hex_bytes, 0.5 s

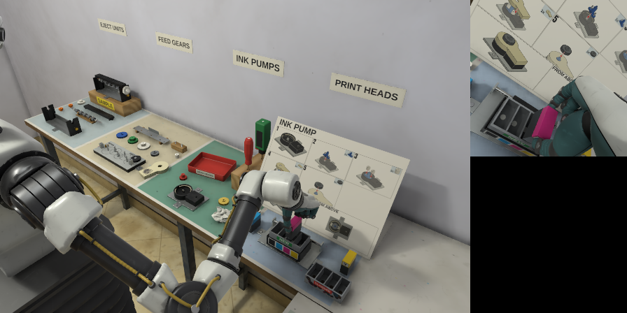R 153 692 708, 0 100 0, 64 0 77, 27, tips 15 17 124, 14 73 125, 6 45 62, -10 43 56, -22 42 51. Base. Camera 803, -1 55 83, 100 2 0

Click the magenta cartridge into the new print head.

7F78288618368177AEE16800800800800800800800800800800800800800800800800800800
